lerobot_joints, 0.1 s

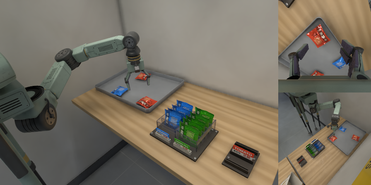R joints -45 104 77 100 74 100 69, 715 -64 961, 2 -1 -100, -80 60 -2, 96. Torso joints 618. Base. Camera 156 -702 1438, 56 64 -53, 70 -71 -12
{"j1.pos": -44.7, "j2.pos": 104.2, "j3.pos": 76.6, "j4.pos": 99.7, "j5.pos": 74.1, "j6.pos": 99.6, "j7.pos": 68.8, "grip.pos": 80, "t1.pos": 617.7, "forward.pos": 0.0, "left.pos": 0.0, "turn_left.pos": 0.0}

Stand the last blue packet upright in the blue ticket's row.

{"j1.pos": -49.7, "j2.pos": 103.1, "j3.pos": 76.5, "j4.pos": 97.6, "j5.pos": 75.2, "j6.pos": 100.9, "j7.pos": 86.3, "grip.pos": 80, "t1.pos": 617.2, "forward.pos": -0.1, "left.pos": 0.0, "turn_left.pos": 0.0}
